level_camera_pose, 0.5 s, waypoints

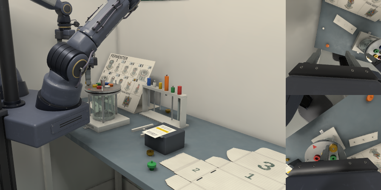R -257 326 1381, 0 100 0, -27 0 96, 26. L -399 218 1569, 0 100 0, 80 0 -60, 82. Base. Camera 1290, 0 27 96, 100 0 0
R436582595500600500473500596026 L400555642500600500580500440082 B500500500

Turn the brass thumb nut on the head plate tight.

R436582595500600500575500567000
